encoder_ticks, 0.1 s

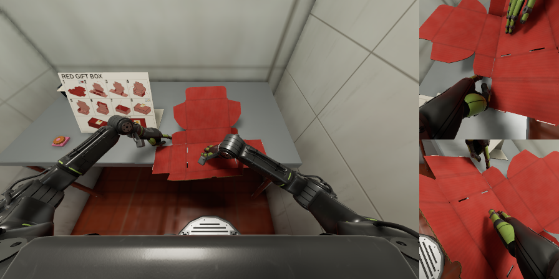R joints 32 22 -57 111 27 -90 35, 384 -33 817, -22 -12 -97, 86 45 -25, 30, tips 55 104 74, 26 144 96, 3 153 102, -18 144 99, -40 123 85. L joints 34 48 -42 91 66 -65 -22, 482 269 811, -11 13 -99, -68 72 17, 0, tips 31 -83 87, 20 -136 104, 5 -32 73, -10 -38 59, -21 -38 54. Torso joints 446. Base. Head 0 54. Camera 94 2 1406, 59 0 -80, 0 -100 0
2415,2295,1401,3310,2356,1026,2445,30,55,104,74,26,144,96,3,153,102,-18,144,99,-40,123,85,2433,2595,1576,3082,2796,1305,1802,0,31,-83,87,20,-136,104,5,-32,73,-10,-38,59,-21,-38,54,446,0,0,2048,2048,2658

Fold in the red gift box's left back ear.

2424,2281,1400,3260,2403,996,2426,14,55,104,74,26,143,97,7,126,123,-18,146,96,-40,122,85,2428,2601,1571,3173,2761,1276,1896,0,31,-83,87,31,-143,96,5,-34,69,-10,-37,59,-21,-38,54,446,0,0,2048,2048,2657
